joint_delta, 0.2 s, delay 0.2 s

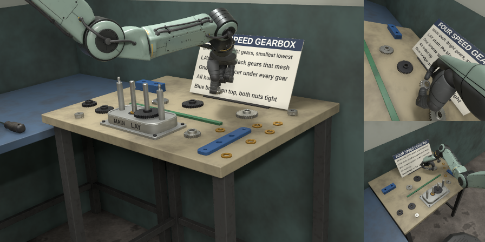R joints 20 36 60 33 -76 -51, 737 -103 65, -6 10 -99, 86 52 0, 17, tips 23 31 129, 23 80 131, 8 54 76, -13 52 67. Torso joints 690. Base. Camera -426 -1104 494, 67 67 -32, 69 -72 -6

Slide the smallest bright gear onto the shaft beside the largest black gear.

R497419719488384583485t500511496i502488495m500500500r500500500 B500500500
